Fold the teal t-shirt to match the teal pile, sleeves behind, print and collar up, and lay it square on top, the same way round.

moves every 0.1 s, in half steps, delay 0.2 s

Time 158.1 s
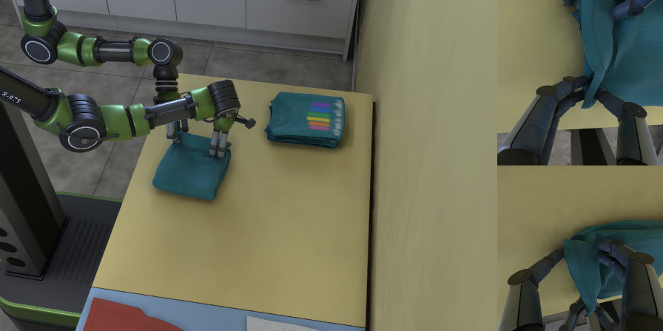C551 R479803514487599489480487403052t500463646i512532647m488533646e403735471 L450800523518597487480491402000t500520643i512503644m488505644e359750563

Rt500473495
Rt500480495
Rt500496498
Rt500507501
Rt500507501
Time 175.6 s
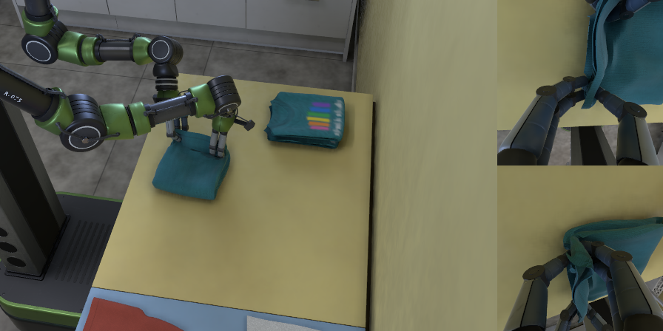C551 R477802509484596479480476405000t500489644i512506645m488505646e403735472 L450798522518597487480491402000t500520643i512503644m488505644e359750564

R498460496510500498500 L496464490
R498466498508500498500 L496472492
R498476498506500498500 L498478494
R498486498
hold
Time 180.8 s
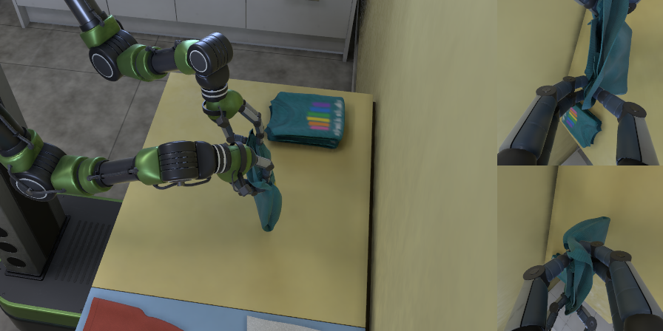C551 R506755444550585518421553470000t500490644i512505645m488504646e384746446 L506748474570568478429570492000t500520643i512502645m488505644e415735531

R521484479498520494500 L541484478504518492500
R521484481498518496500 L539484477504516494500
R519484483498516496500 L537484479504514494500
R519484483496516496500 L537482479504512494500
R517486485496514496500 L533486481504512496500
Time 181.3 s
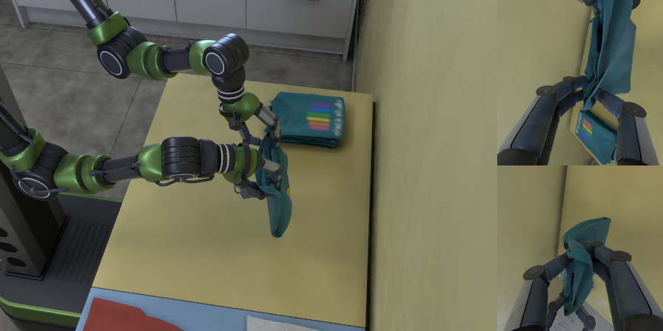C551 R511752440555583511420556480000t500490644i512505645m488504646e386745446 L515746469570566472432573502000t500520643i512502645m488505644e420731529

R512490490498510498500 L522488489
hold
R500496500
hold
L498498502500500498500
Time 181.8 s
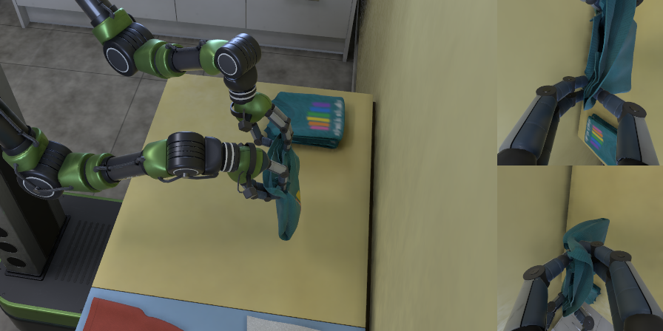C551 R514750437557582505419557485000t500490644i512505645m488504646e388745446 L520744466570565470434575508000t500520643i512502645m488505644e425726526

hold
hold
hold
hold
R498498504 L498496504
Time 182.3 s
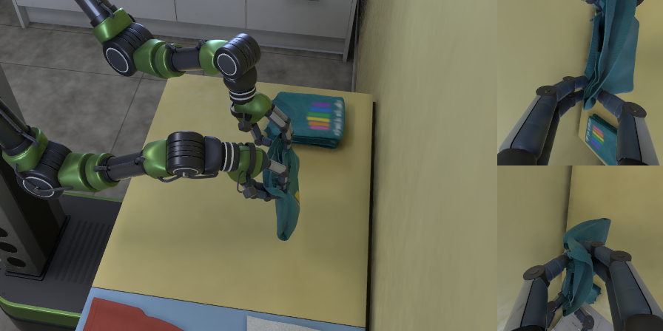C551 R514750437557582505419557485000t500490644i512505645m488504646e388745446 L520744466570565470434575508000t500520643i512502645m488505644e425726526

hold
hold
hold
hold
hold
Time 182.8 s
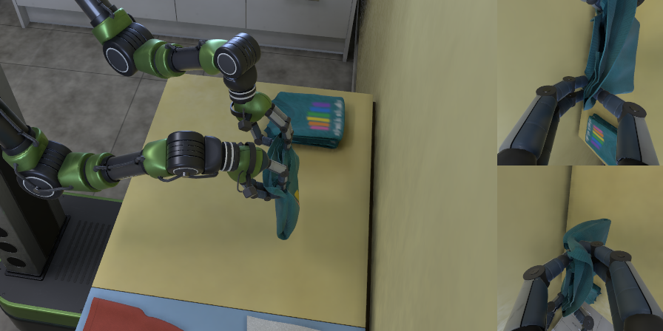C551 R514750437557582505419557485000t500490644i512505645m488504646e388745446 L520743466570564470434575508000t500520643i512502645m488505644e425726526

hold
hold
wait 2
B500502500
B500510500
B500520500
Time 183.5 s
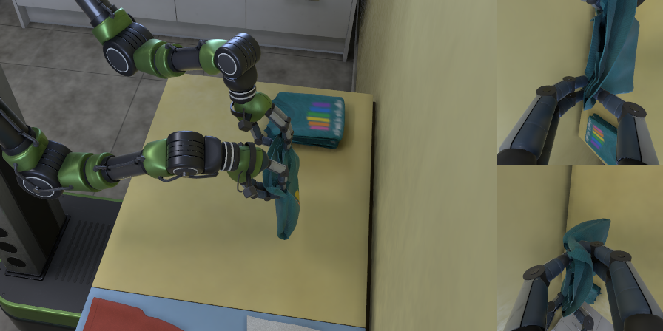C551 R514750438557582505419557485000t500490644i512505645m488504646e388745446 L520744466570565470434575508000t500520643i512502645m488505644e425726526

B500530500
B500540500
B500548500
B500555500
B500560500
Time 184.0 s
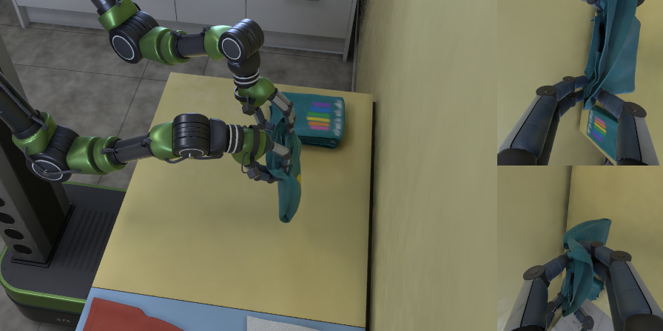C551 R516750452557582506419557485000t500490644i512505645m488504646e390745459 L523743481570565470434575508000t500520643i512502645m488505644e427726539

B500564500
B499566501
B499566500
B500565500
L496498500 B500562500
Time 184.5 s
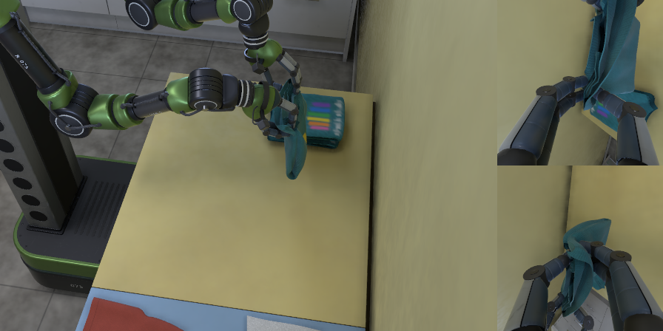C551 R522750490557582505419557485000t500490644i512505645m488504646e396745499 L528744519570565470434575508000t500520643i512502645m488505644e433726579

R500500500 B500558500
B500552500
B500544500
B500535500
B500526500
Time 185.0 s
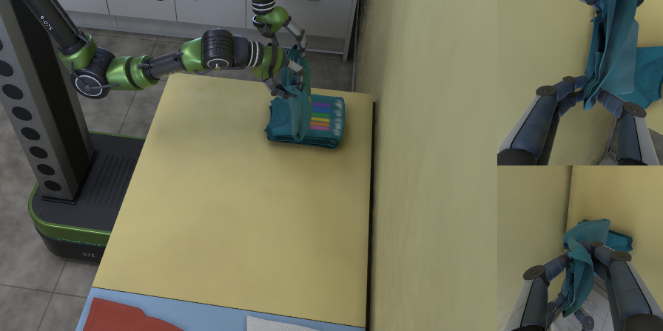C551 R527750519557582505419557485000t500490644i512505645m488504646e400745524 L533744547570564469434575508000t500520643i512502645m488505644e438726604

B500516500
hold
hold
B500500500
hold
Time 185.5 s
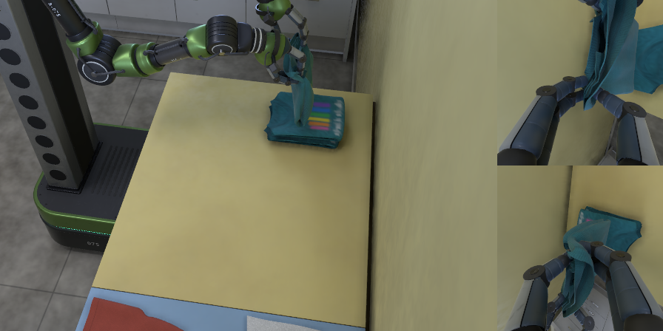C551 R528750528557582505419557485000t500490644i512505645m488504646e402745536 L534744557570564470434575508000t500520643i512502645m488505644e439726616

hold
hold
hold
hold
hold
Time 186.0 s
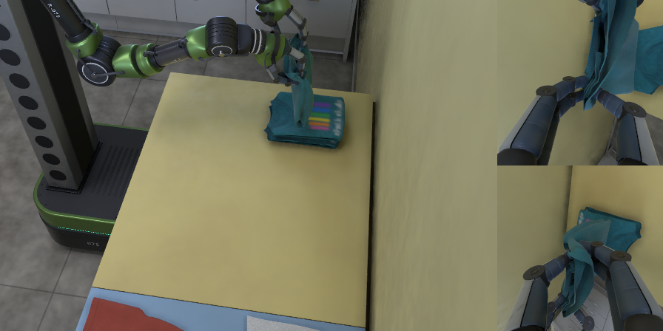C551 R528750528557582505419557485000t500490644i512505645m488504646e402745536 L534744557570564470434575508000t500520643i512502645m488505644e439726616

hold
R502498502 L500498502
R506498500 L504498502500500498500
R512498500 L512498502
R518498499502502500500 L518498501500498496500
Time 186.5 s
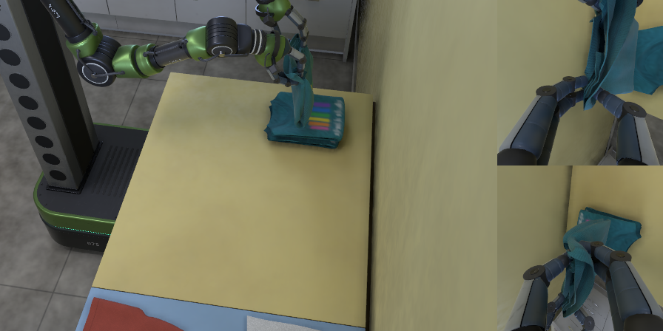C551 R528750528557582505419557485000t500490644i512505645m488504646e402745536 L534744556570565470434575508000t500520643i512502645m488505644e440726616

R524498499 L526498499
R530498499504504500500 L532500499500500496500
R536498497502506500500 L538500499500500494500
R542498498502506500500 L542500500500500494500
R546500498504506500500 L544500498500500494500
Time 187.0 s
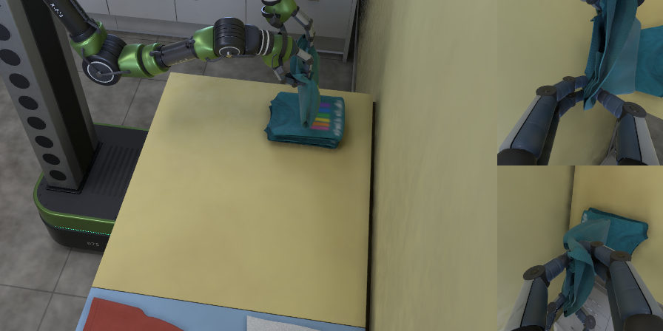C551 R533750527557582506419557487000t500490644i512505645m488504646e406743536 L540744556572563470436576508000t500520643i512502645m488505644e442724616

R548500498504506502500 L546500496500500494500
R550502498504506502500 L548502496500500494500
R550504498504506502500 L550502496500502494500
R550504496504508502500 L550504498500502494500
R548504496 L550506498500502494500
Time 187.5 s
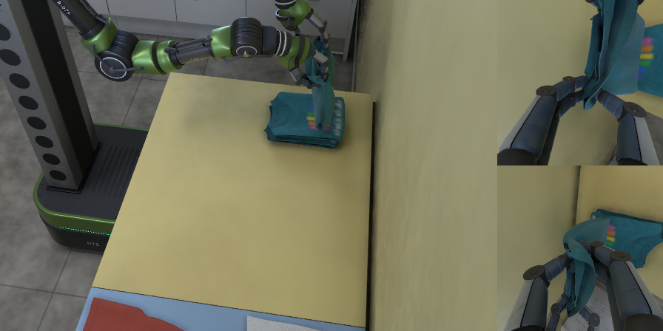C551 R544751527556583506417556492000t500490644i512505645m488504646e415739535 L550745555574560471439579508000t500520643i512502645m488505644e447719614

R546506496502508502500 L548508498498502494500
R544508498502506502500 L544508498
R540508498502506502500 L540510498498502496500
R536508499502506502500 L536508499500502496500
R530508499 L530508499500502496500
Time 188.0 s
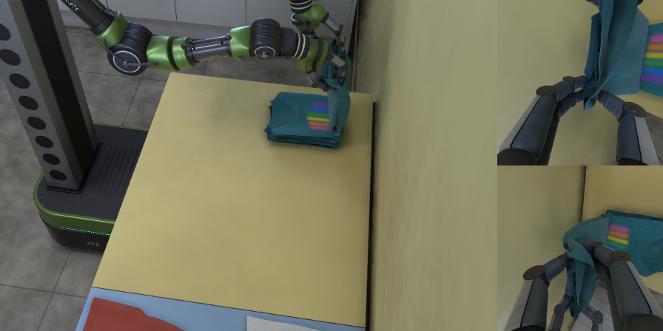C551 R554753526554584505416554497000t500490644i512505645m488504646e424733534 L561746554576557469442581508000t500519643i512502645m488505644e453712613

R524506501502504500500 L524506501
R518504501 L516504501
R512502500502502500500 L510502502
hold
L500498502
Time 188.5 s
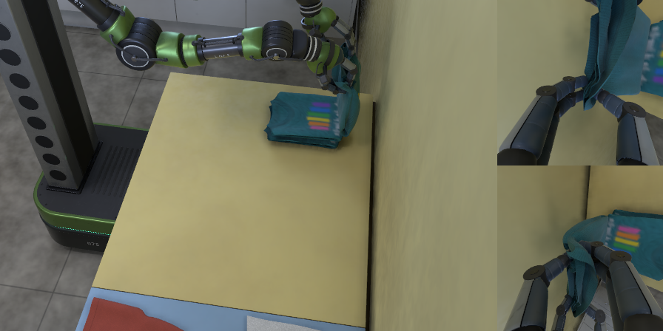C551 R560755525553584505415553500000t500490644i512505645m488504646e430728534 L567748553577556469444582509000t500519643i512502645m488505644e457705612

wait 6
R496496502
hold
hold
hold
hold
hold
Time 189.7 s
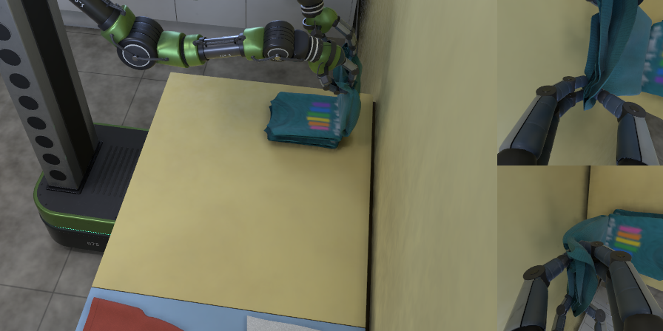C551 R561755525553584505415553501000t500490644i512505645m488504646e430728534 L567749553577556468444582509000t500519643i512502645m488505644e458703612

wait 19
R498502504498502500500 L496502506500500498500
R498508506 L496506508
R496512508 L494512508498502498500
R494514506500502500500 L494514506
R490516504500504500500 L492516504
R488520502 L490516504500502500500
R486520501 L484518503
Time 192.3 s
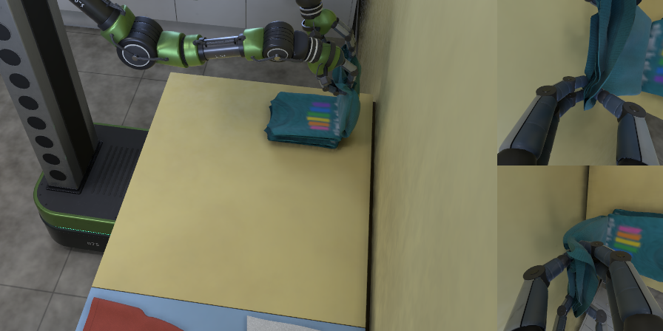C551 R560757526553585504415553501000t500490644i512505645m488504646e430728535 L567751554577555468444583509000t500519643i512502645m488505644e457705612

R482518501 L480518503500502500500
R480516503 L476518503
R476512503500500498500 L472514505500500500500
R472512505500500496500 L468512507
R470510505 L466508507500498500500
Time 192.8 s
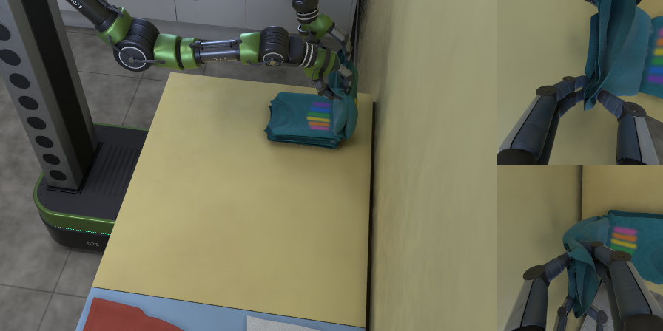C551 R557761526553585503415553502000t500490644i512505645m488504646e426731535 L564755554577555467444583509000t500519643i512502645m488505644e454710614

R470508505500500496500 L464508507500498502500
R470508505500500496500 L464508507
R468510505500500494500 L464510507500498502500
R468510505 L464514507
R468514505500500494500 L464514505
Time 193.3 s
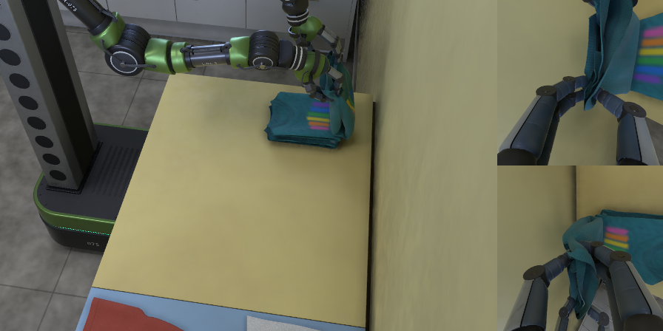C551 R552764527556583503417556502000t500490644i512505645m488504646e419736536 L557757555576556468444582509000t500519643i512502645m488505644e449718615

R468514505 L462516505502498502500
R468518505500500496500 L462518505
R468518505500500496500 L464520505500498502500
R470518505502502496500 L464522507500498502500
R470520505502502496500 L466522505
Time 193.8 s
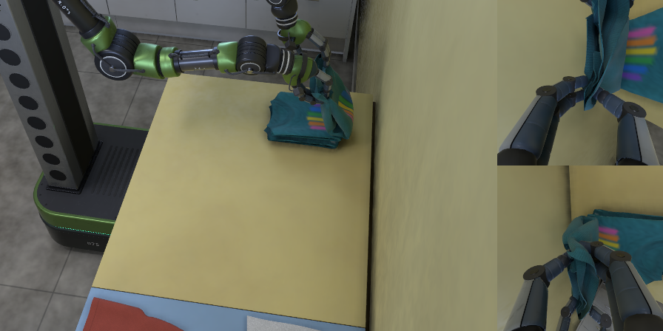C551 R545767527558581503419558502000t500490644i512505645m488504646e412740537 L550761556576557469442581508000t500519643i512502645m488505644e443724617

R470520505502502496500 L466524507
R470522505500500496500 L466524505500500502500
R470522505500502496500 L466526505
R470524505500502496500 L466524505500498502500
R472522505502502494500 L468526505500498502500
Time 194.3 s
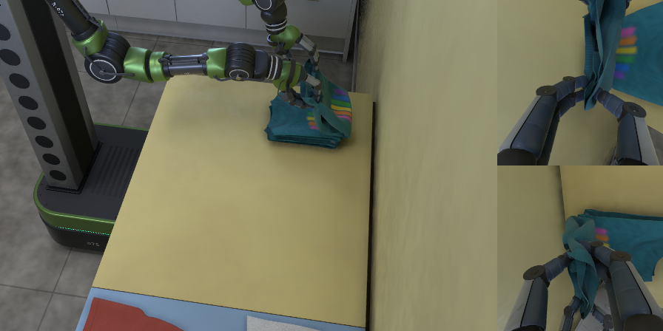C551 R540771528560580504420560504000t500490644i512505645m488504646e406743538 L544766557576558470441581508000t500519643i512502645m488505644e439728619

R472524505 L470526505500498502500
R474524503 L470528505500500504500
R474524503502502496500 L472526505
R476522503 L474526505502500504500
R476524505500502496500 L474526505
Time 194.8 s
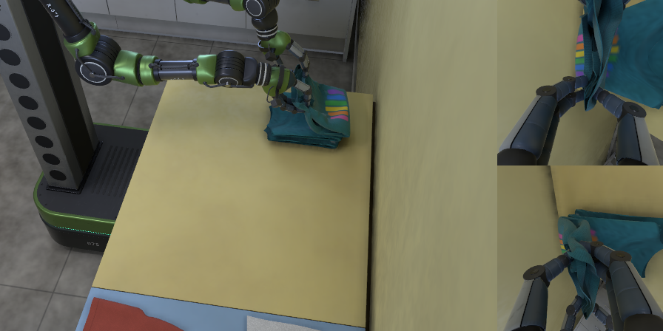C551 R534777529563578504422563505000t500490644i512505645m488504646e399746538 L537772558575560470440579507000t500519643i512502645m488505644e433733621

R478522505 L476526503
R478524503500502498500 L476526503500500502500
R478522503502502498500 L478526503
R480520503 L480524503500500504500
R482520503 L480522503
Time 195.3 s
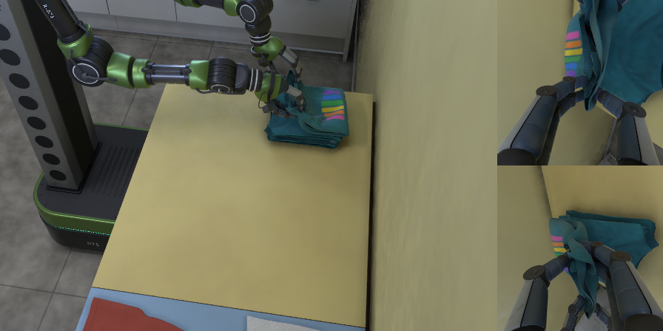C551 R530782529564576503424564506000t500490644i512505645m488504646e394747539 L532778558574561471438578508000t500519643i512502645m488505644e430735622

R482520503 L482522503
R484518503502502500500 L482522503500500502500
R484516501 L484520503500500504500
R486516501 L486518501
R486514501 L488516502
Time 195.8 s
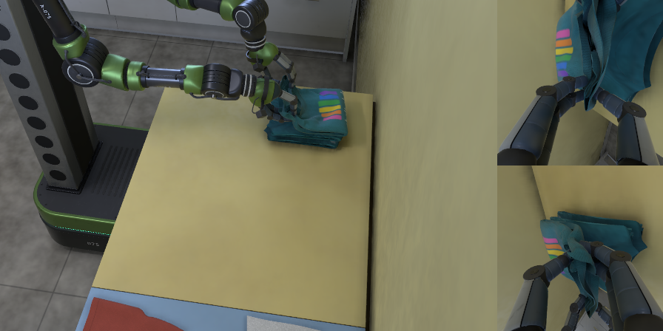C551 R526786530565576504424564507000t500490644i512505645m488504646e391748540 L529783558573562471437577508000t500519643i512502645m488505644e428736623

R488514502 L488514502500500502500
R490510502502502500500 L490510502
R492506502 L492506502
R496502502
hold
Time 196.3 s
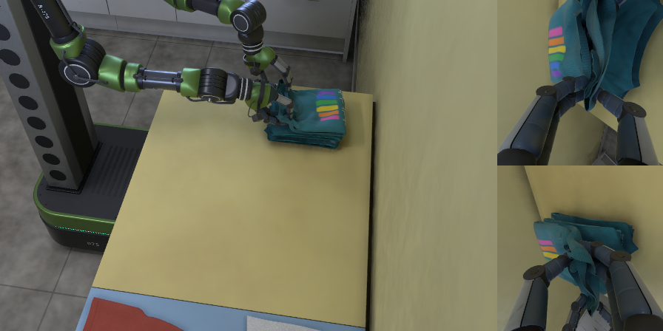C551 R524790530565576504424564509000t500490644i512505645m488504646e389749540 L526787559571564471435576507000t500519643i512502645m488505644e427737623

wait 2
R498498502 L498500502
R496500502 L496500502
R492502502 L494502502
R488502502 L494504502
R486504501 L492506502
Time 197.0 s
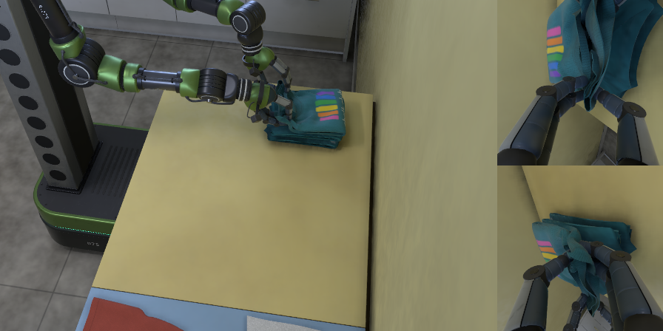C551 R523790530565576504424564509000t500490644i512505645m488504646e388749540 L526787559571564471435576507000t500519643i512502645m488505644e426737623

R484506501 L492506502
R484508501 L492506502
R484506503 L492506502
R486506503 L492506502
R486504503 L494506502
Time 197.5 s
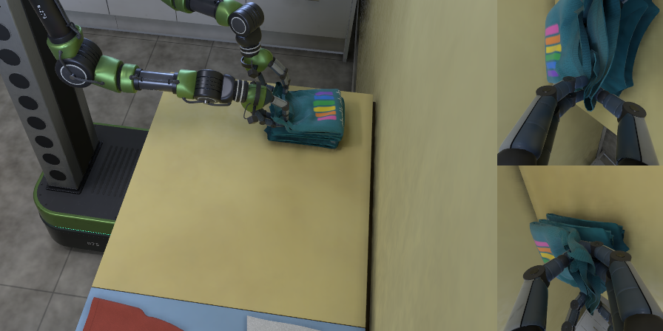C551 R521792530565576504424564510000t500490644i512505645m488504646e386749540 L525789559571564471435576507000t500519643i512502645m488505644e425738624

R488504502 L494504502
hold
hold
R496500502
hold
